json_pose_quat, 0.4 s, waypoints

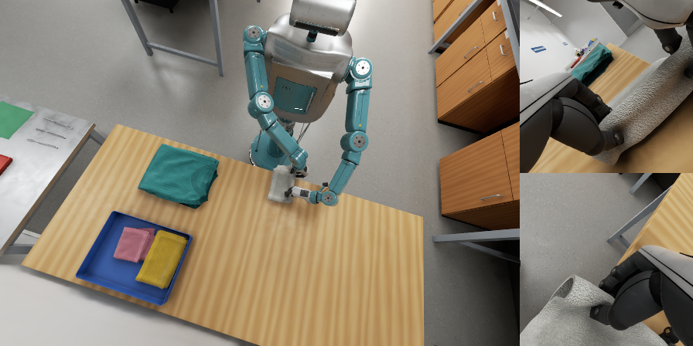R 428 141 844, 1 -34 -94, -4 94 -34, 8, tips 14 31 124, 21 54 125, 4 55 126. L 556 145 844, 1 -34 -94, -3 94 -34, 7, tips 16 -32 125, 22 -54 126, 4 -53 125. Base. Camera 903 7 1887, -37 -4 -93, -30 95 7
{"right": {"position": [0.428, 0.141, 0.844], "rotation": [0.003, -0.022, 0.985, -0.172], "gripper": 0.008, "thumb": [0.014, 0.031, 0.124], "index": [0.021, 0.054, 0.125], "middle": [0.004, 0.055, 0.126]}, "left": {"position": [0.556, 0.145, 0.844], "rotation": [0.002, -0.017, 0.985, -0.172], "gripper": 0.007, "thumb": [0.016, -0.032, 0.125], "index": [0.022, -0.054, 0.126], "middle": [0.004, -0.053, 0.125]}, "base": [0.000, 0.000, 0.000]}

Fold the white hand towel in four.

{"right": {"position": [0.428, 0.143, 0.843], "rotation": [0.002, -0.022, 0.986, -0.166], "gripper": 0.000, "thumb": [0.016, 0.041, 0.122], "index": [0.021, 0.049, 0.123], "middle": [0.004, 0.052, 0.124]}, "left": {"position": [0.556, 0.148, 0.843], "rotation": [0.001, -0.017, 0.986, -0.166], "gripper": 0.000, "thumb": [0.015, -0.036, 0.124], "index": [0.021, -0.050, 0.125]}}
